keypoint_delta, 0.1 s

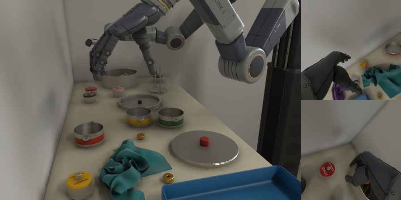R -268 293 1261, -2 100 3, -62 -4 78, 17, tips 15 25 124, 15 69 125, 7 44 71, -10 40 65, -22 40 56. L -55 118 517, -3 100 0, 98 3 21, 96, tips 15 12 123, 21 -106 124, 4 -106 125, -13 -107 122, -28 -104 102. Base. Camera 404, -1 34 94, 100 3 0

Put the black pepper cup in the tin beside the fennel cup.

R490500445506500500492500499t500500500i500500500m500500502r500500501l501500502 L500500500 B500500500
